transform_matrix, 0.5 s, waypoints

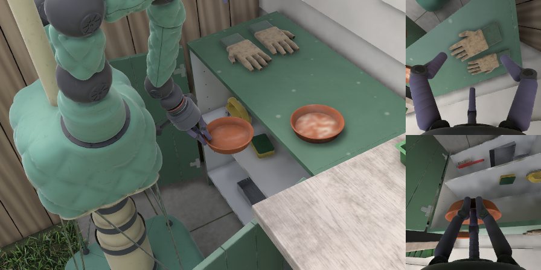R 316 -92 780, 39 -11 -91, -20 96 -20, 12. L 605 210 1029, 0 0 -100, 0 100 0, 102. Camera -53 -1049 1723, 26 69 -67, 89 -44 -11
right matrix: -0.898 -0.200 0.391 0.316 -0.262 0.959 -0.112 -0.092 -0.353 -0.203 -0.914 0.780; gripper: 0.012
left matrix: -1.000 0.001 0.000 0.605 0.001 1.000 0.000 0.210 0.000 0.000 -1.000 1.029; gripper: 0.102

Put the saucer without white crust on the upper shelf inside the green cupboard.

right matrix: -0.894 -0.195 0.403 0.377 -0.262 0.958 -0.117 -0.105 -0.363 -0.210 -0.908 0.576; gripper: 0.000
left matrix: -1.000 0.001 -0.001 0.605 0.001 1.000 0.000 0.210 0.001 0.000 -1.000 1.028
